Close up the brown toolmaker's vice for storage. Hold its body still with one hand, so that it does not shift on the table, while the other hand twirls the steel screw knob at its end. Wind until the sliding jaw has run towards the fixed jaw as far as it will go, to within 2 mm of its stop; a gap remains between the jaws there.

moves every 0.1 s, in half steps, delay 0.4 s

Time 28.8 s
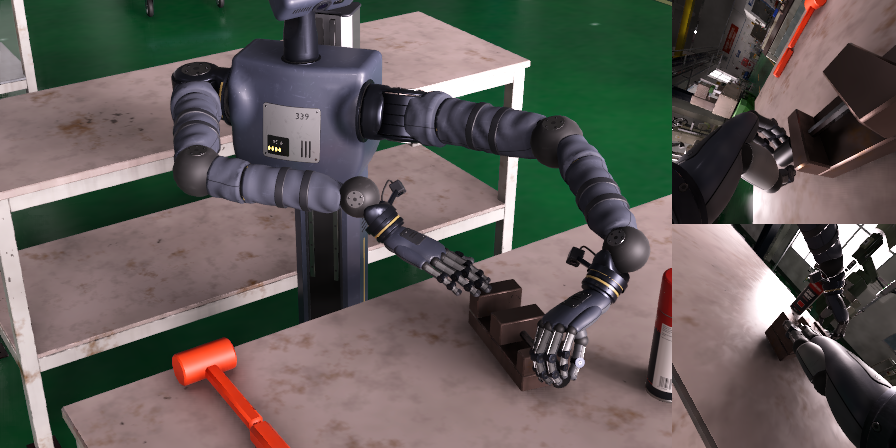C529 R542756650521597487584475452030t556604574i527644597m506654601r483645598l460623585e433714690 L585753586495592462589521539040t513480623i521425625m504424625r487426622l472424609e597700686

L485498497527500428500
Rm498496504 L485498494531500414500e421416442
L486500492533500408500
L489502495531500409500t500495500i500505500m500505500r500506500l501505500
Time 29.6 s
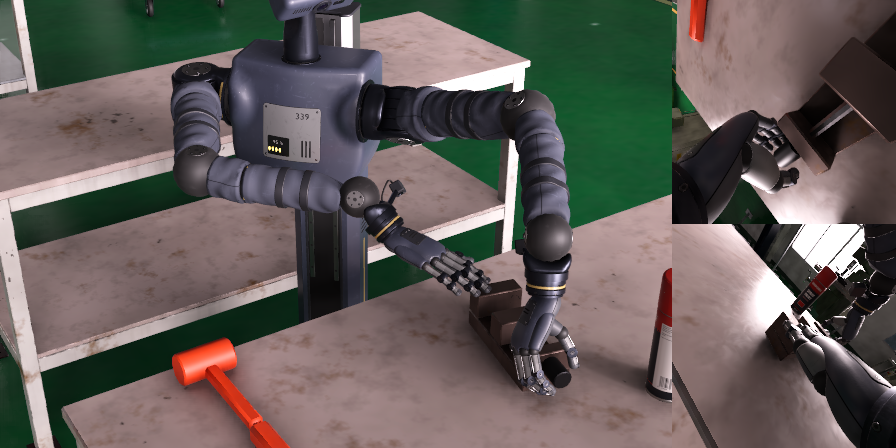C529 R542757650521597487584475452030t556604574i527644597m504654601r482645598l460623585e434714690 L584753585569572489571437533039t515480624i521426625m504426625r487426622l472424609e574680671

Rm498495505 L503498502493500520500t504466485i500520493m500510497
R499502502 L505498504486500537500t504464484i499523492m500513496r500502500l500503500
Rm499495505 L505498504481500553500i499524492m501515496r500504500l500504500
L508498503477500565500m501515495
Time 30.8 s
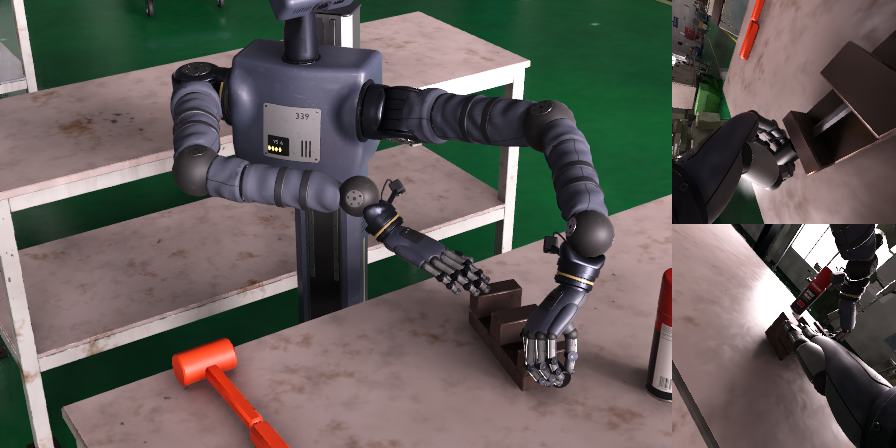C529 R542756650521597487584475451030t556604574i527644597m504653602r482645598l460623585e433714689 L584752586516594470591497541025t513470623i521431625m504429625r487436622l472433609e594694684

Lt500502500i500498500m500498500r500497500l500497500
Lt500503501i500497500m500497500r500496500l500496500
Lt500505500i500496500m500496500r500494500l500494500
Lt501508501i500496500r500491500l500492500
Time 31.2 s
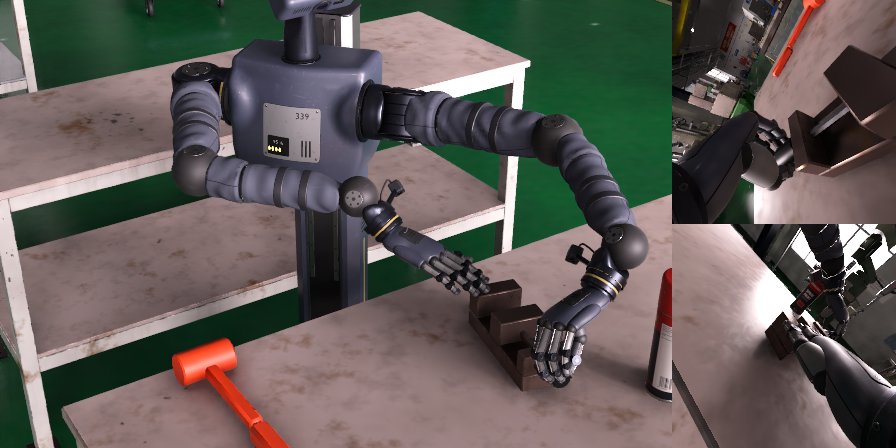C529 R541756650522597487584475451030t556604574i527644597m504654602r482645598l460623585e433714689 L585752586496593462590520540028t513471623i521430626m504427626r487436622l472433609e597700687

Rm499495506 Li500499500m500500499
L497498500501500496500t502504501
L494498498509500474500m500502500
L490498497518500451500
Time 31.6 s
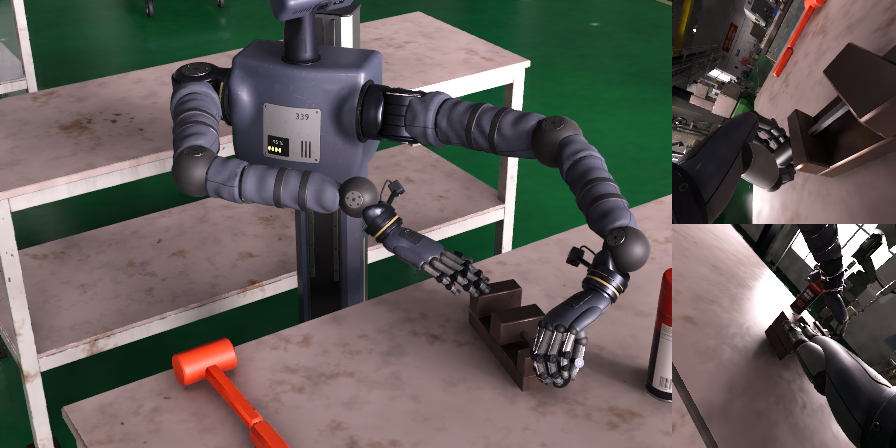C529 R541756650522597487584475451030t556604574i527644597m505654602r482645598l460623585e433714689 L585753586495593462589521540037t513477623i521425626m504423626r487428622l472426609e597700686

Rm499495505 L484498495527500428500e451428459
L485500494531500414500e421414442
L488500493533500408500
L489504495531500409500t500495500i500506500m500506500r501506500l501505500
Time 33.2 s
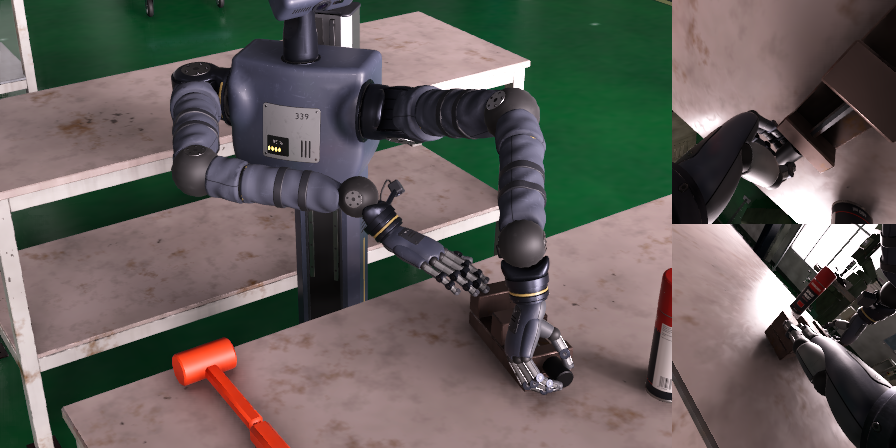C529 R541756650522597487584475452030t556604574i527644597m504653602r482645598l460623585e433714689 L584752586562577486576446535025t513471623i521432626m504430626r488438622l472436609e579681674

Rm500494506 L509508501479500559500t506476492i499516495
R497504498 L506508502484500545500t504484495i499511497m500508497
L503508500491500526500t501495499i500503499m500503499
Rm499495505 L501508498497500510500t500501500i500499500m500499500r500499500l500499500
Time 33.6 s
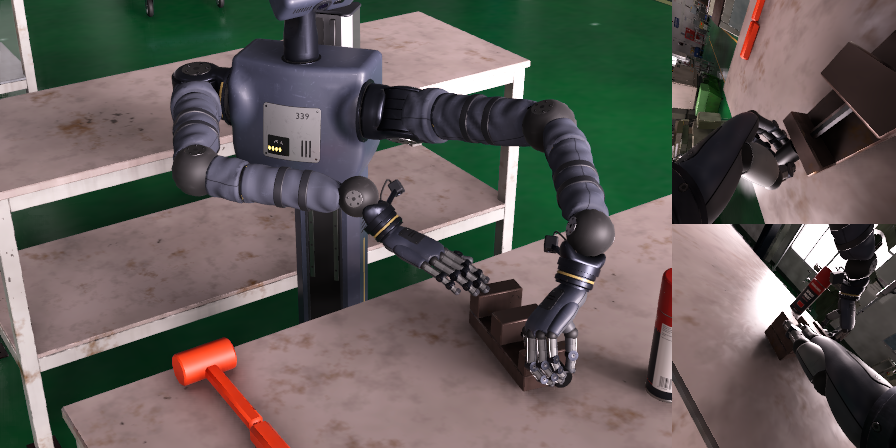C529 R541756650522597487584475452030t556604574i527644597m504653602r482645598l460623585e433714689 L585752586516594469591498541025t514471624i522432626m504430626r488439622l472437609e594694685

Lt500502500i500498500m500498500r500497500l500497500
Lt500503500i500497500m500497500r500496500l500496500
R498504499 Lt500504500i500496500m500496500r500494500l500494500
L498500499t501508500i500495499m500495499r500489500l500489500
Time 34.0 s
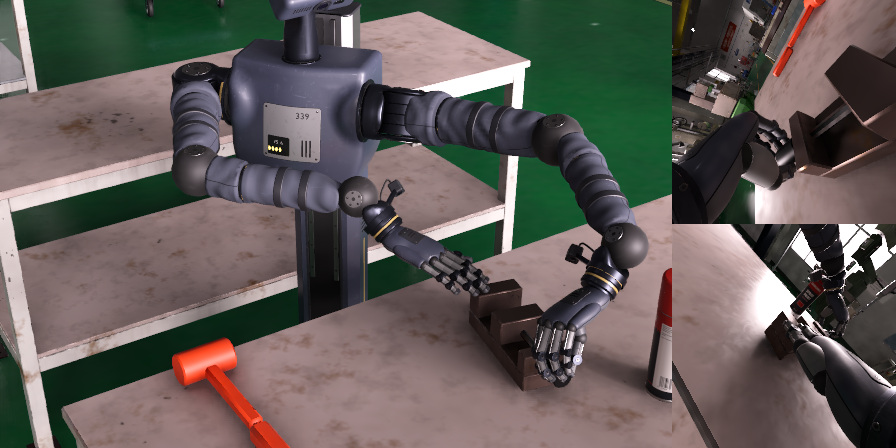C529 R541756650522597487584475452030t556604574i527644597m505653602r482645598l460623585e433714689 L585752586496592462589520540028t513473624i522431626m504429626r488439622l472436609e597700687

Lt501506500m500498499r500490500
Rm498495506 Lt501503501i499499500m500501500
Lm500502500
L498498499
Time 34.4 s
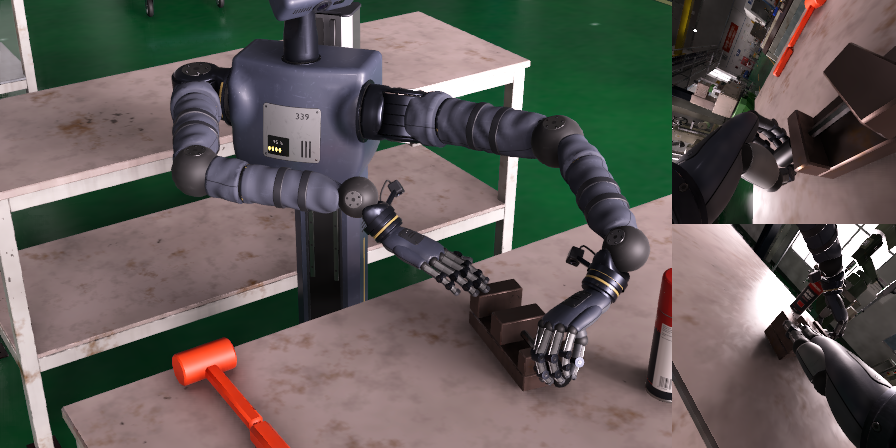C529 R541756650522597487584475452030t556604574i527644597m505653602r482645598l460623585e433714689 L585753586496592462589521540037t514478624i522426626m504424626r488431622l472429610e597700687

hold
Rm498495505
hold
hold
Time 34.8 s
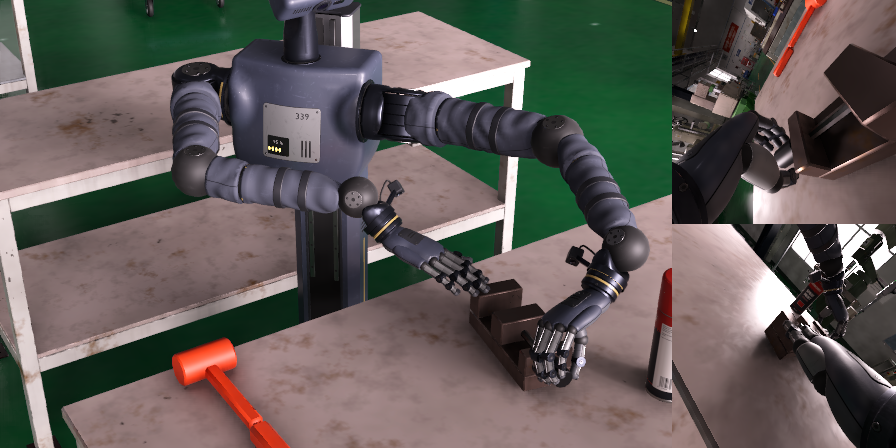C529 R541756650522597487584475452030t556604574i527644597m505654602r482645598l460623585e433714689 L585753586496592462589521540041t514481625i521425626m504425626r488425622l472423609e597700687

Rm498494506 L496500499505500486500
L491500499514500463500
Rm498494506 L485500497524502436500
Rm498494506 L484500495531502416500e432416448
L485500494534500406500e401412433
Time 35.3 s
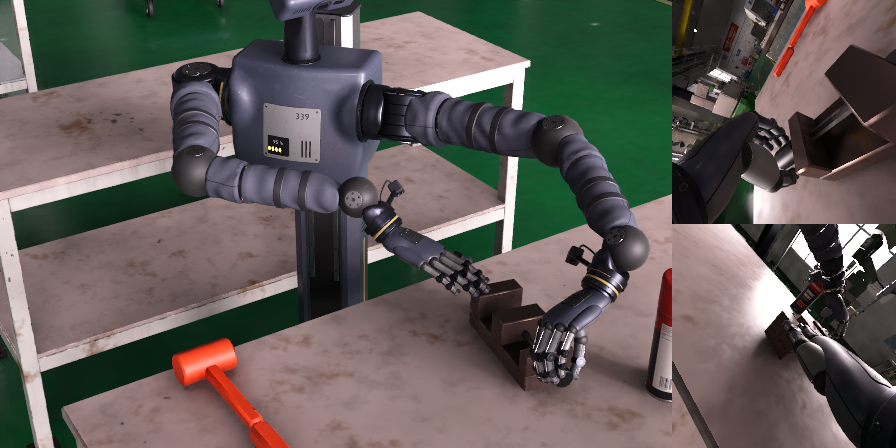C529 R541757650522597487584475452030t556604574i527644597m504654601r482645598l460623585e433714689 L585753586499593463590517540040t514481625i521425626m504425626r488425622l472423609e597699687

R496504499m498494507 L488502493533500403500t501498500i500502500m500501500r500501500
L487506493529500412500t501494500i500506500m500510500r500510500l500509500
L489508495525500429500m500511500r500511500l500511500
R498504499 L493506500517500453500t500495500i500506500m500506500r500506500l501504500
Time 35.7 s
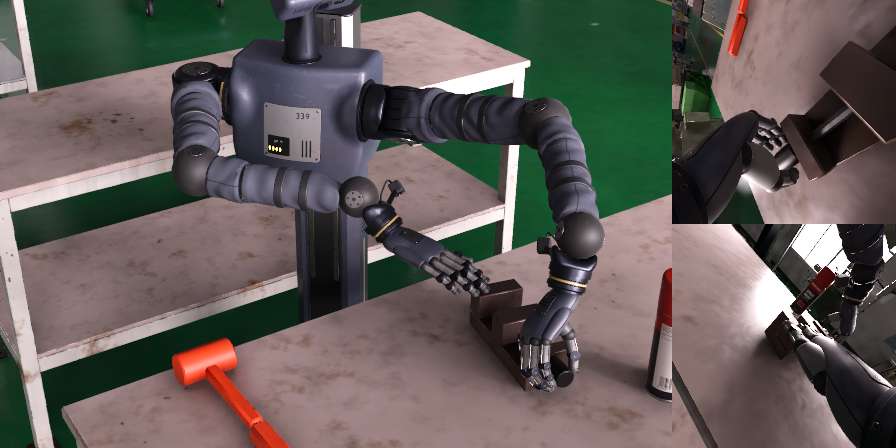C529 R541756650522597487584475452030t556604574i527644597m504653602r482645598l460623585e433714689 L584753586550585483583458537040t514481625i521425626m504425626r488425622l472423609e583684676

Lt500498500i500506500m500500499r500503500l501503500
L503500502497500508500t501483496i500508498m500505498r500504500l500504500
L503498502490500527500t503468488i500515494m500510496
L505496504485500544500t504463484i500519493m500511496
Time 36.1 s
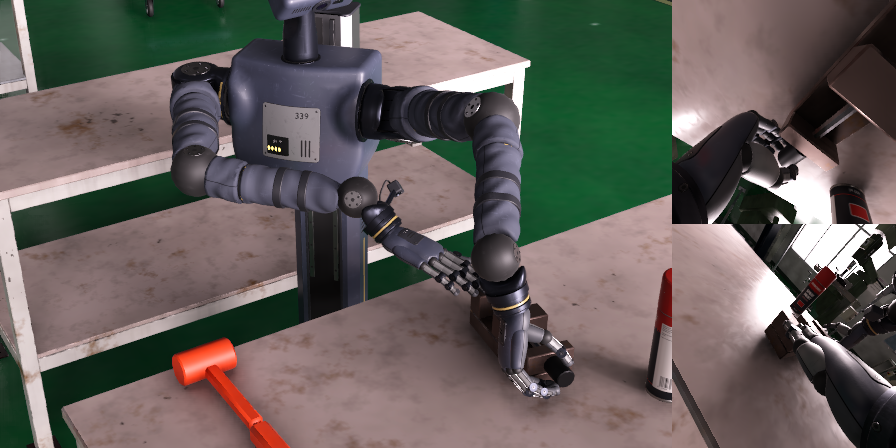C529 R541757650522597487584475452030t556604574i527644597m504654602r482645598l460623585e433714689 L583752585587550495549417525029t515476625i521432626m504433626r488434622l472432610e561680664

L506496502480500557500t505467486i499518493
Rm499494506 L508500503477500565500t506469487i499520493m501513495r500502500l500502500
L510504503478500568500t506471489i499519494
L510510503479500566500t507474491i499517495m500511497
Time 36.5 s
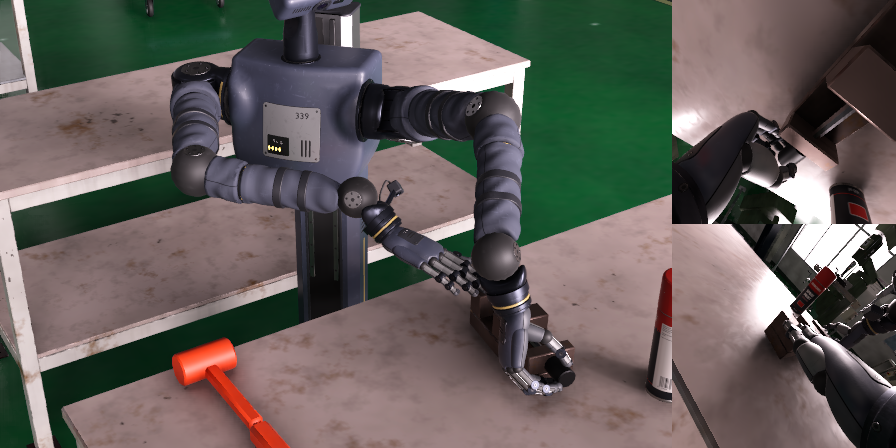C529 R541756650522597487584475452030t556604574i527644597m504654602r482645598l460623585e433714689 L584752586578562492562427530024t514472624i521433625m504433625r488438622l472436610e569679668

L512514501479500566500t507476492i499515495m500509497
L512516501481500560500t507479493i499512496m500508497
Rm500495505 L511518498484500550500t504482495i500509497m500505498
L507520498490500535500t502492498i500504499m500503499
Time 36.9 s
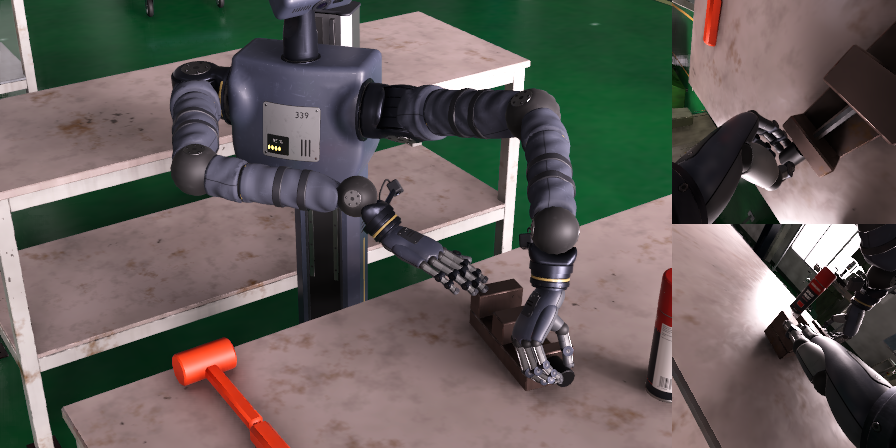C529 R541756650522597487584475452030t556604574i527644597m504653602r482645598l460623585e433714689 L584750586542588478587469539021t513471623i521435625m505435625r488440622l472437610e588686679

L504520495495500516500t500500501i499500500m500501500
L502518494500500507500t500502500i499499500m500499500r500498500l500498500
L502518494500500503500t501503500i500498500m500497500r500496500l500496500
Lt501502500i500496500m500496501r500495500l500495500
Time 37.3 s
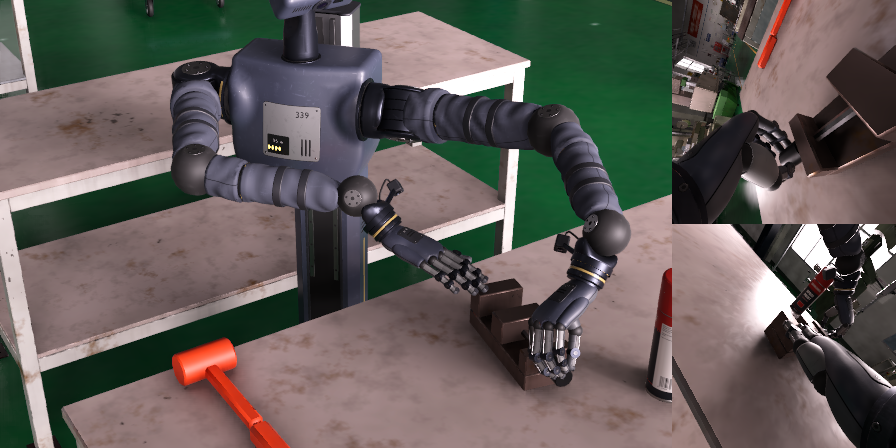C529 R541756650522597487584475452030t556604574i527644597m504653603r482645598l460623585e433714689 L585750587509594466591506541022t512471623i522434625m504435625r488440622l472438610e596696686

R498504496m497495505 Lt502506500i500492500m500491500r500487500l500487500
L498504499t503506501i500494500m500492500r500489500
Rm496495505 L498500499t503504501r500492500
L498500499502500494500i500499500m500499500
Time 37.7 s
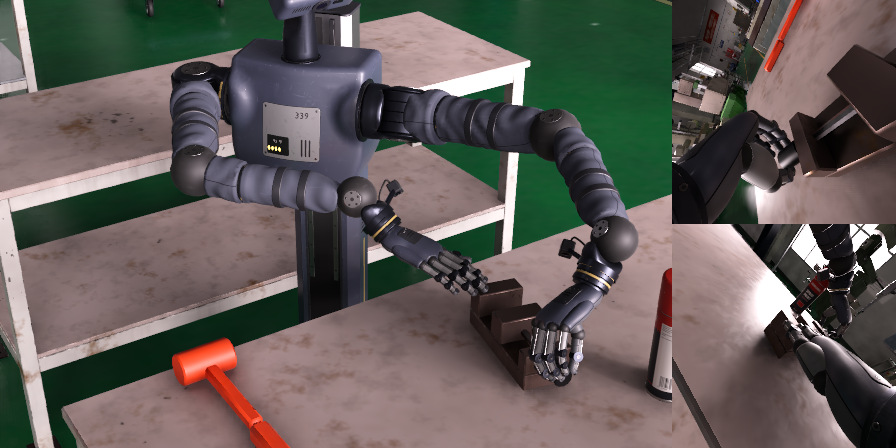C529 R541756650522597487584474452030t556604574i527644597m506653602r482645598l460623585e432714689 L585752586506594466591509540030t512477623i521432625m504431626r488436622l472434610e596697686

Rm496495506 L496500499509500477500t501499500
Rm496495506 L490500497517500456500l501500500
Rm496495505 L485500494524502433500
Rm496495505 L486502492529502420500e413424439
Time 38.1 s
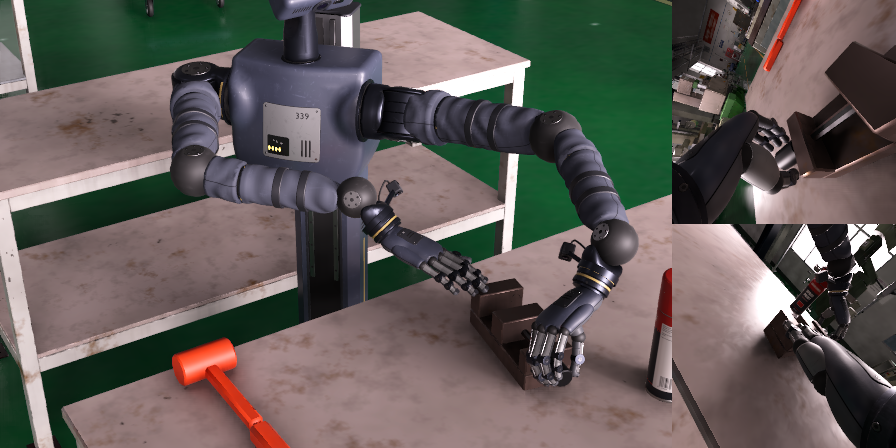C529 R541756650522597487584474452030t556604574i527644597m506653602r482645598l460623585e432714689 L585753586508594467591507541042t515482624i521426625m504424626r488425622l472423610e596697686

R497506498 L488502493531500414500
Rm496496505 L489504495530498415500t500495500i500505500m500506500r500506500l500503500
L491506496525500429500t500492500i500508500m500509500l500507500
Rm496495505 L492506497519500447500t501489498i500506499m500503499r500506500
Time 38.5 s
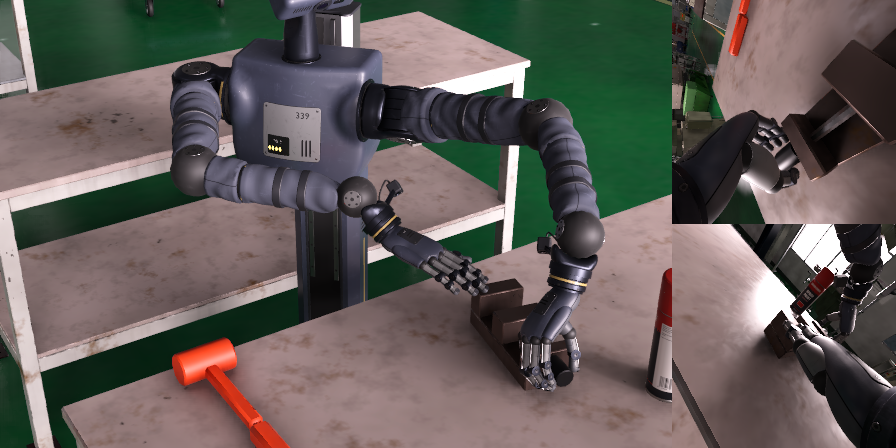C529 R541756650522597487584474452030t556604574i527644597m505653602r482645598l460623585e432714689 L584753586548586481584461537041t515481624i521426625m504425626r488425622l473423610e585685677

Rm496496504 L496506499510500473500t500498500i500503500m500503500r500504500l500502500
L497504500502500497500t500494499i500505499m500503499r500506500l500507500
Rm496495505 L502498501494500518500t502478494i500513497m500508498
L504496501487500535500t504463485i499520493m500511496
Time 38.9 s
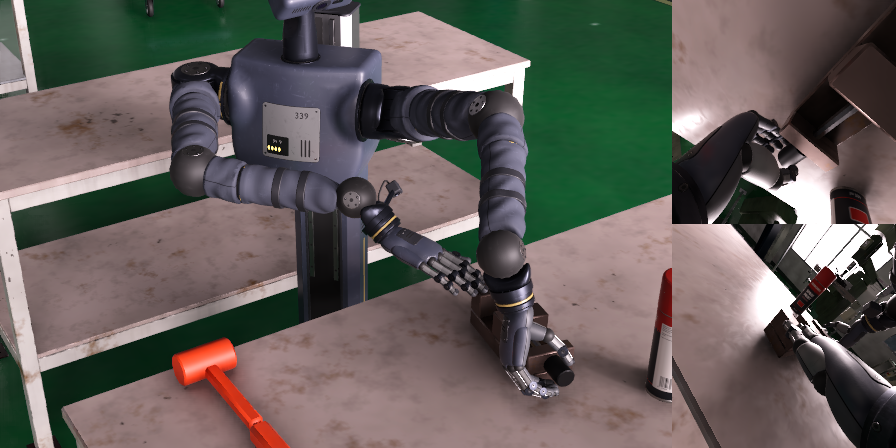C529 R541757650522597487584474452030t556604574i527644597m504654602r482645598l460623585e432714689 L584752585585552495551418526028t515475624i521432625m504431625r488431622l473429610e562680664

Rm497494506 L508496503482500551500t505461482i499521492m500510496
L508498503478500561500t506462483i499523491m500512496r500503500l500502500
L510504503477500565500t506466485i499522492m501511496
L512510501479500566500t506472489i499518494m501509497
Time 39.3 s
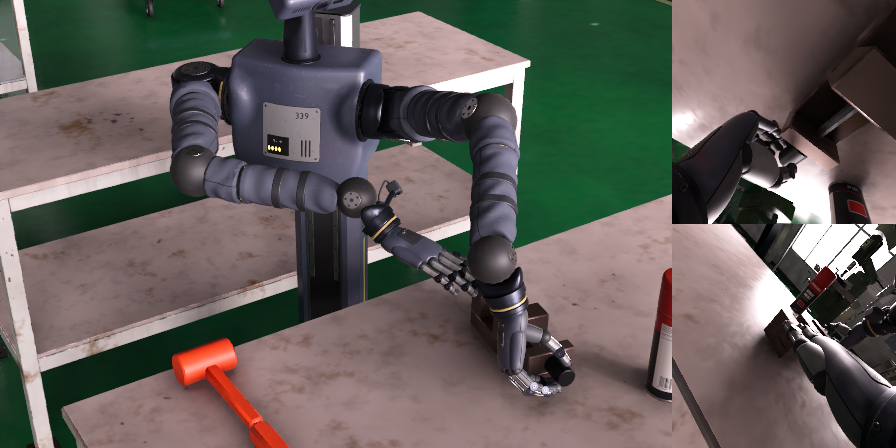C529 R541757650522597487584475452030t556604574i527644597m503654601r482645598l460623585e432714689 L584752586580559493558424529023t514472623i521434625m504434625r488437622l472435610e566679667

Rm499495505 L513514499479500566500t507477493i499514496m501507498
R499506494m500496505 L514520501480500565500t505482494i500509497m500503499
Rm500496505 L514524501482502556500t504488497i500504499m500499500
L512526497487502542500t503493499i500502499
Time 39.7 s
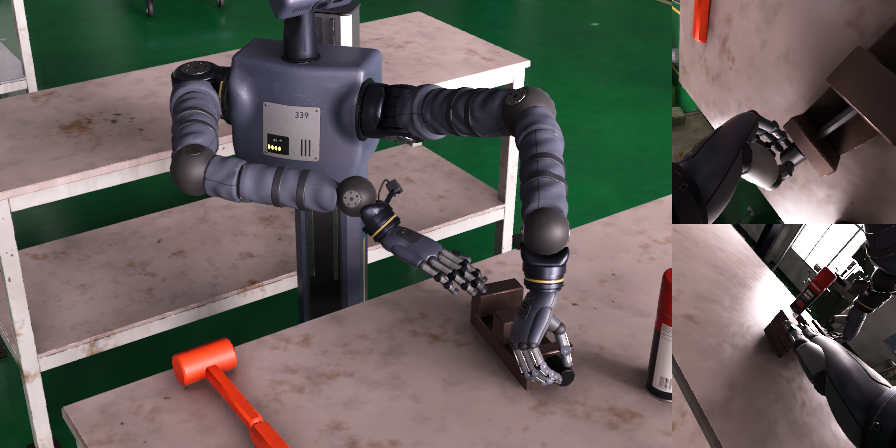C529 R540756650522597487584475452030t556604574i527644597m502653602r482645598l460623585e432714689 L584750586547586480585463539017t512470623i521438624m504437624r488439622l472437610e586684678

Rm500496504 L506526495494500525500t502500501i500502500m500501500
L505528494t501504501i500501499m500501500r500499500l500499500
Lt501505501i500500499m500499500r500497500l500497500
Lt501506502i500498500m500497500r500496500l500496500
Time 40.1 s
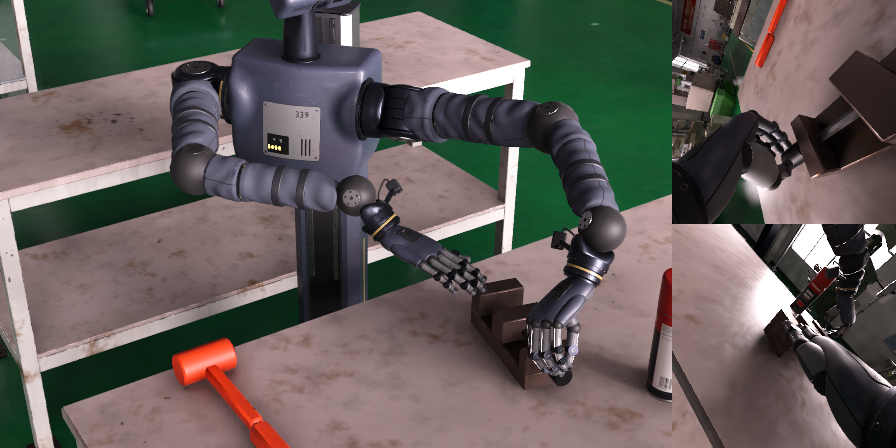C529 R540756651522597487584475452030t556604574i527644597m504653603r482645598l460623585e432714689 L584749587510594467591504540015t511467621i521437625m504438624r488440622l472437610e596695686

L505526494t501507502i500496500m500495500r500494500l500494500
Rm497497504 Lt504512503i499490501m500489501r500490500l501489500
R499506494 Lt505510501i499490500m500488501r500489500l500490500
Rm496496504 Lt505508501i500493501
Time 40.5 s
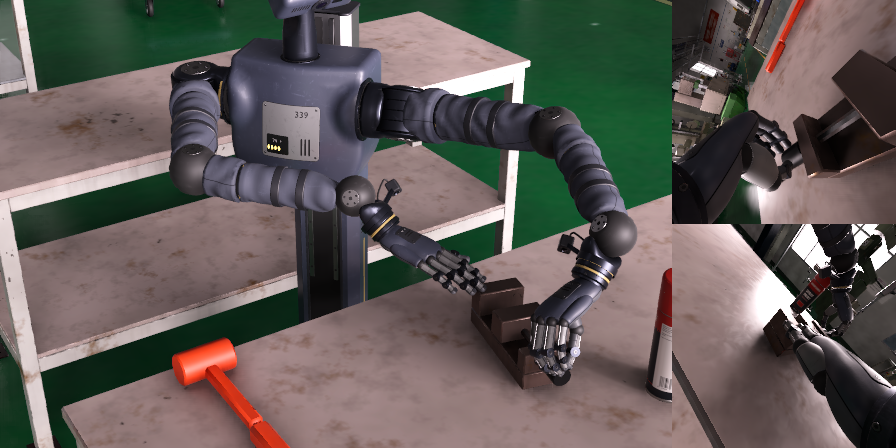C529 R540756650522597487584475452030t556604574i527644597m506653602r482645598l460623585e432714689 L584750586507594466591509541020t510470621i521435624m504436624r488437622l472435610e596696686

Rm496497503 L499498502t501501500i500499500m500498500
L496500502509504491500m500501500
Rm497496504 L494504505526508477500t499497500i500501500
Rm497495505 L486504505535506456500
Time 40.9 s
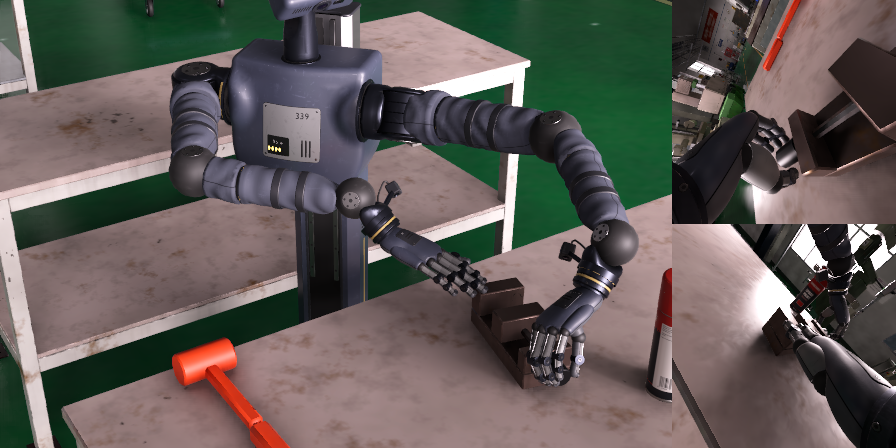C529 R540757649522597487584474452030t556604574i527644597m506654602r482645598l460623585e432714689 L585753586506594467591508541044t515483624i521424625m504424625r488425622l472424610e596697686

L484504501533502435500
L487502498528500421500
L490502497526500417500e401444443
L491502496522500425500t500492500i500508500m500507500r500509500l500507500
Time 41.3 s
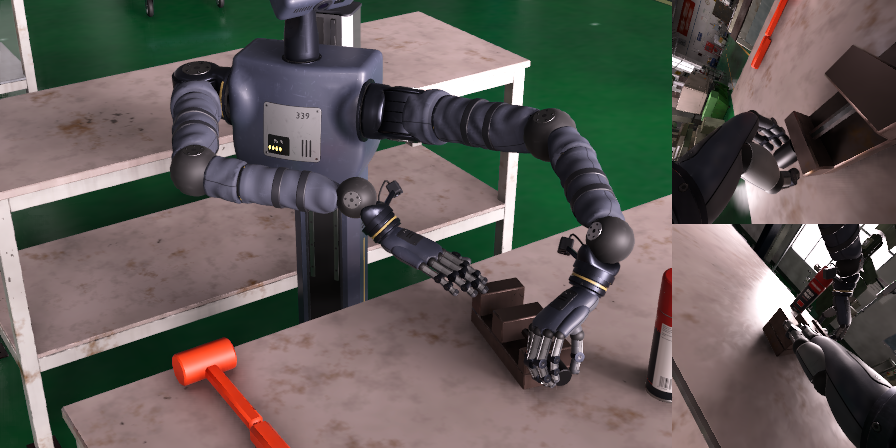C529 R540757650522597487584475452030t556604574i527644597m504654601r482645598l460623585e432714689 L584754588522596481592487537041t515481624i521425625m504425625r488424622l472423610e590692679

Rm498495506 L491502496519500437500t500489500i500511500m500511500r500511500l500510500
L494504498512500459500t500496500i500501500m500504501r500505499l500505499
Rm498494506 Lt501491498i500504499m500500499r500502499l500503499
L502500501499500509500t502475491i500512496m500503498
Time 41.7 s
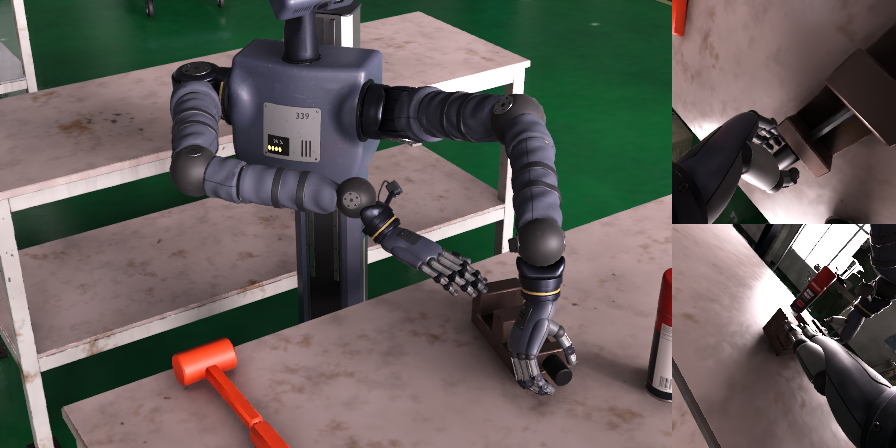C529 R540757650522597487584475452030t556604574i527644597m504654601r482645598l460623585e432714689 L584753588571570497568433529038t515479624i521427625m504426625r488426622l472425610e570681668

L503498502492500529500t504462483i499520493m500509496
R500504500m499494506 L503498502485502548500t505462483i499521493m500510497
Rm499494507 L506498502480502565500t505463483i499524492m500513496r500503500l500502500
Rm499494507 L506500502477500575500
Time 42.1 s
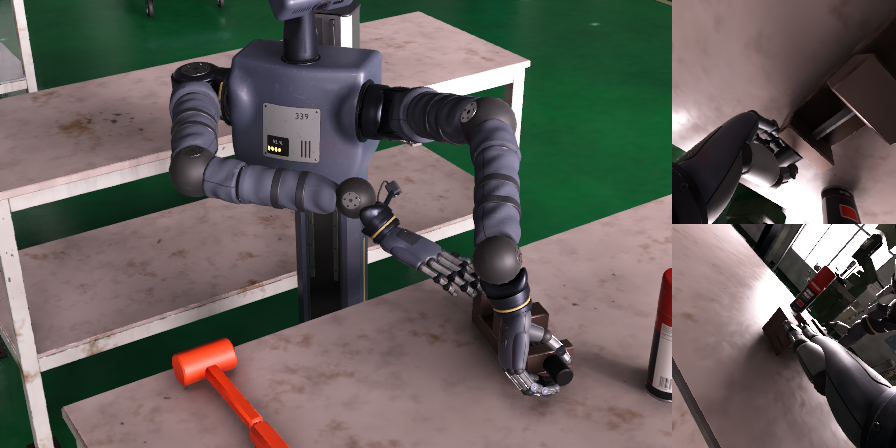C529 R540757650522597487584475452030t556604574i527644597m504654601r482645598l460623585e432714689 L584753588581559501557422525027t515473624i521432625m504430625r488433621l472432609e564681665

L509504501477500580500t506464484
L507506500479500574500t506466485i500522492
L507508500481500560500t506468487i500521493m501512496
L504508498487500542500t503483495i500511497m500506498
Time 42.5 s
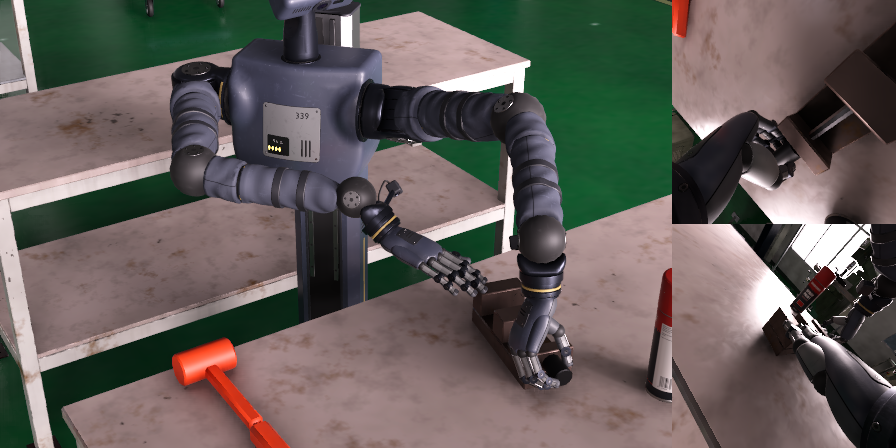C529 R540756650522597487584475452030t556604574i527644597m504654602r482645598l460623585e432714689 L584752588549586490583456534025t513471623i520432626m504430625r488435621l472433609e581685674

L502508497495500521500t499500500i499500500m499500500
L500508497497500508500t500501500i499498500m499499500r500498500l500498500
Lt500502500i499497500m500498500r500496500l500497500
Rm498494506 Lt500502500i500496500m500496500r500495500l500495500
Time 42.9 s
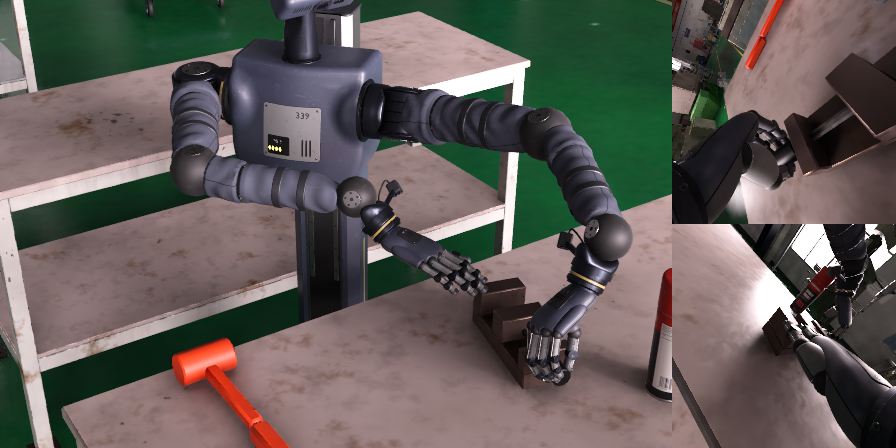C529 R540756650522597487584474452030t556604574i527644597m504653602r482645598l460623585e432714689 L584752588509597478593500536025t514471623i521432626m504430625r488436621l472434609e591695681

Lt501507500i500495500m500494500r500491500l500491500
Lt502508501m500497500
Lt502506501i501498500m501500500
Rm497494506 Lt501502501r500498500
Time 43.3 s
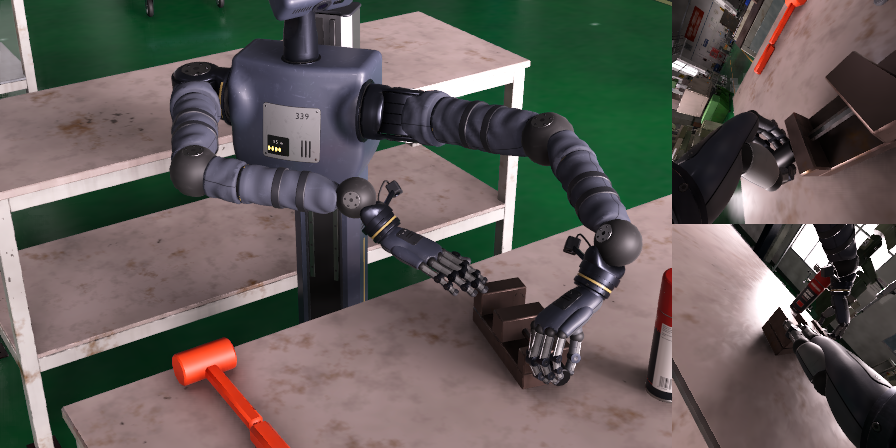C529 R541757650522597487584474452030t556604574i527644597m505653602r482645598l460623585e432714689 L584753588506597476593504536032t513475624i520428626m504427625r488433621l472431609e592696681

L502502501t500499500m500501500
hold
hold
L500500500
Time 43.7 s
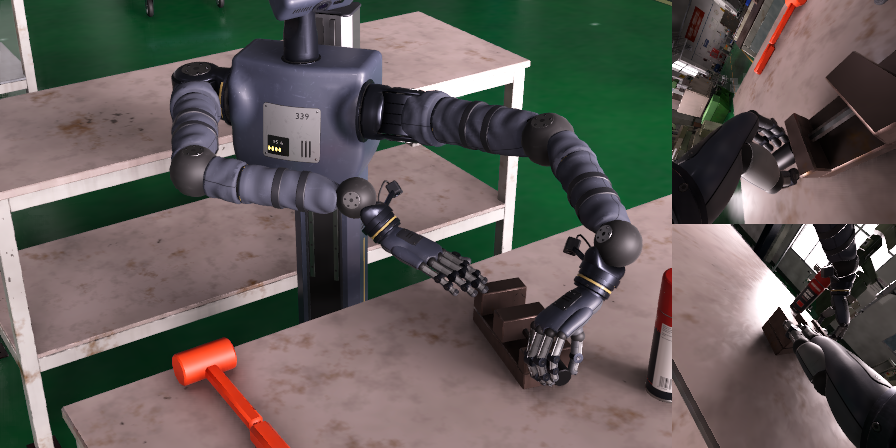C529 R541757650522597487584474452030t556604574i527644597m505654602r482645598l460623585e432714689 L584753588505597476593504536042t515482625i521425626m504425625r488425621l472423609e592696681

hold
R496502499m497494507 L500498500501500498500t500504500i500496500m500496500r500496500l501495500
R496496499 L498490499504500491500t500508500i500493500m500493500r500492500l501494500
R497488500 L497478498506502482500t500507500
R494476508 L489464495507502473500m500496500l500497500
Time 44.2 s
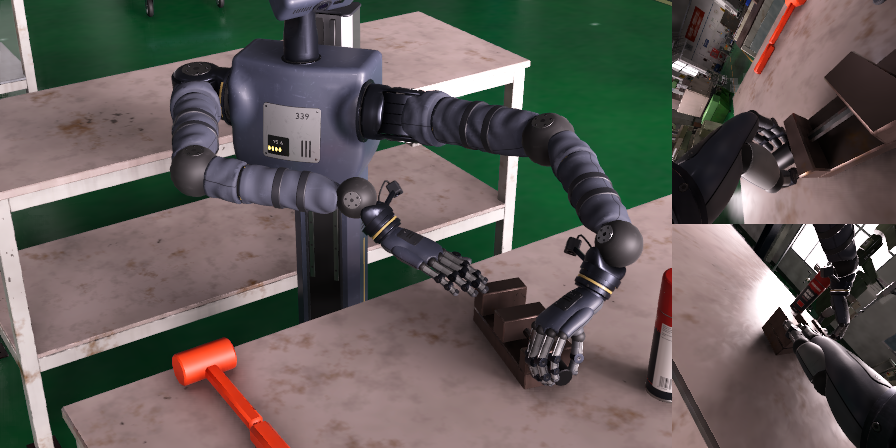C529 R541757650522597487584475452030t556604574i527644597m505654601r482645598l460623585e432714689 L584753588505597476593504536041t515481624i521425626m504425625r488425621l472423609e592696681

R488466516m498495505 L486456495511500468500l500497500
R477462528502506501500m501501498 L481454499510496470500
R466462540504510501500m502505495 L482462504505490476500
R461464546504514501500m502506494 L488476513499480492500
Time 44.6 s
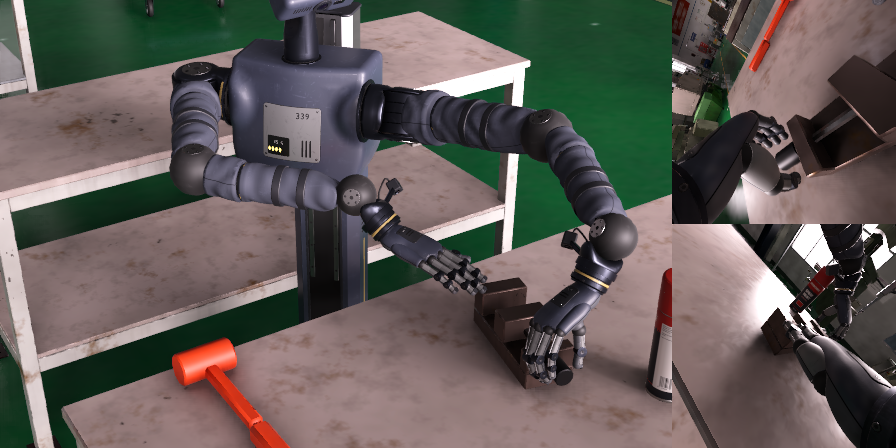C529 R540754650521597487584475451028t556604574i527644597m502649607r482645598l460623585e431712689 L584749588517596480593491536055t515488624i521418626m504418625r488417621l473417609e590692680

R459470547503516502500 L494488523494472505500e531480540
R462476542502514501500 L497494528492468511500e539490548
R467478535502512501500 L496496526491466513500
R473484527503510502500 L493498527491466513500
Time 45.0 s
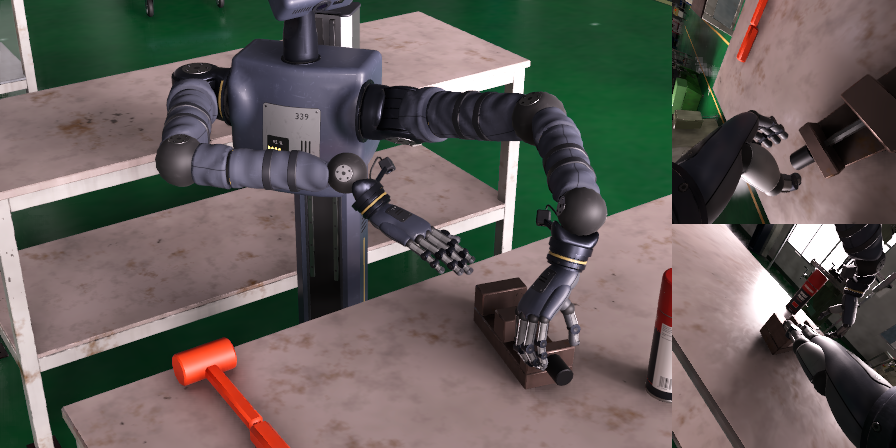C529 R533746658520597488580477445030t556604574i527644597m504653603r482645598l460623585e424707689 L581741588534593486587475542056t515489624i521418626m504418625r488417621l473415609e588684681

R483488520503506502500e486478502 L493496527491466513500
R490494510e492484501 L496496526492466511500
Re494492501 L497496528492466511500
R500502500500500500500 L494498528491466513500
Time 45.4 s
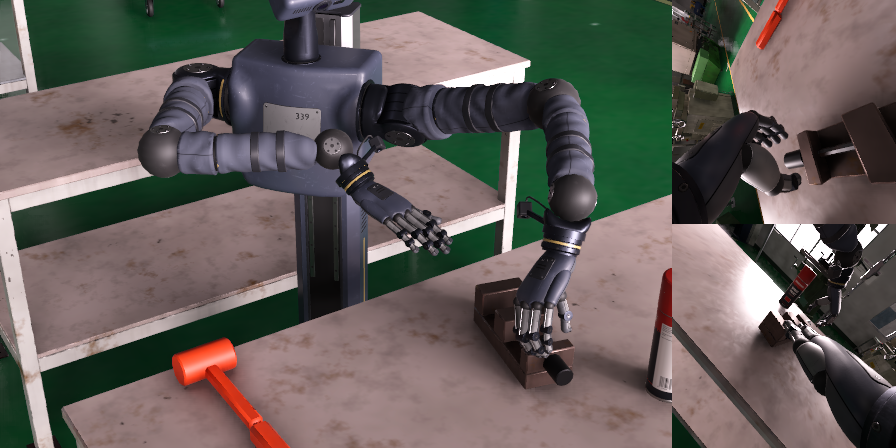C529 R526741665518598487575478437030t556604574i527644597m504653602r482645598l460623585e418703689 L580740594529595487576486564056t515489624i521418626m504418625r488417621l473415609e596683691

L494498528492466514500
L496496522495470511500e525552533
L496498519494476508500e520578520
L494498518495480506500e512630507
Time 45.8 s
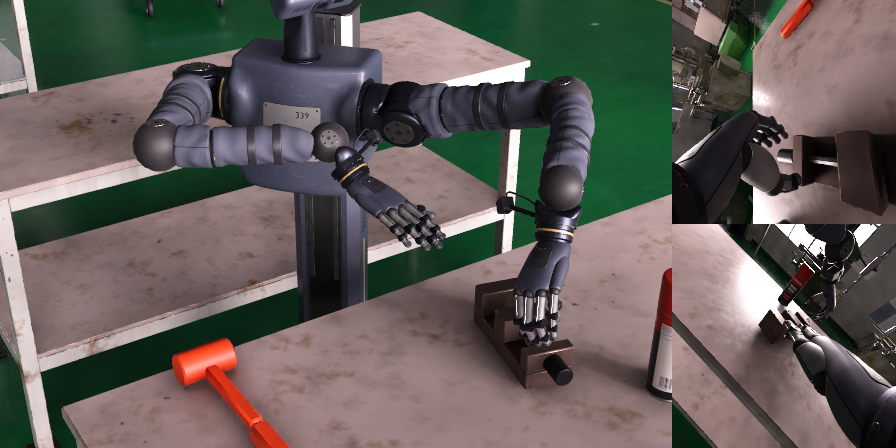C529 R525741667517598488574479436030t556604574i527644597m504653602r482645598l460623585e417701689 L579740600523596487558497582056t515489624i521418626m504418625r488417621l473415609e604688701

L493496520494476508500e496650495
L498498523493468510500e489620502
L502498528492464511500e491580513
L498494530490466510500
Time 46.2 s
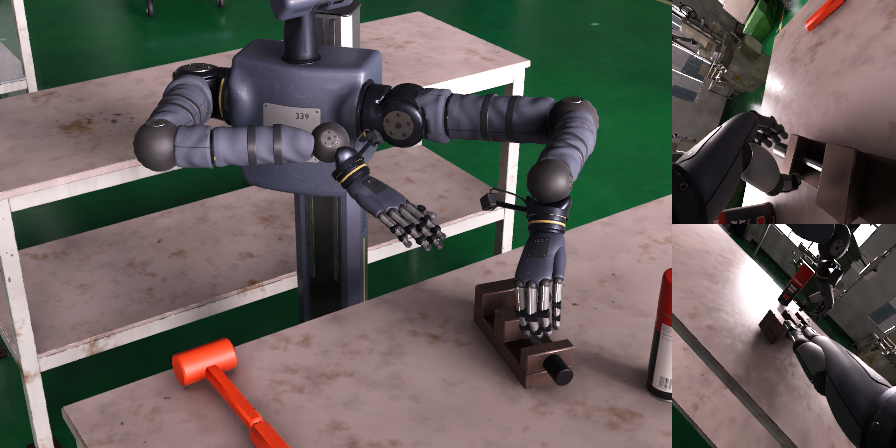C529 R525741667517598488574479437030t556604574i527644597m504653602r482645598l460623585e417701689 L578739605518597487541505591056t515489624i521418626m504418625r488417621l473415609e608707706

L496496529490466510500
L496498526492466511500
L494498528493466513500
L494496528492466511500
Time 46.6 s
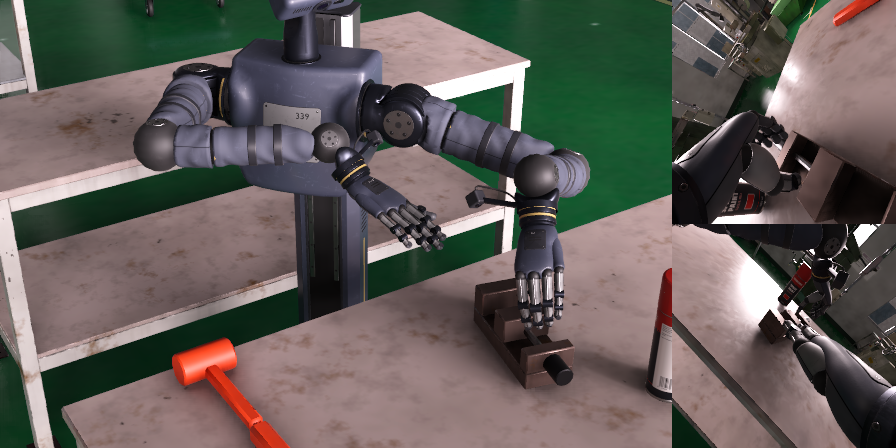C529 R525741667517598488574479437030t556604574i527644597m504653602r482645598l460623585e417700689 L577739610513598484517514598056t515489624i521418626m504418625r488417621l473415609e606728707

L496496526493470510500
L495498524493474510500
L497498518494480508500
L497498510496484505500
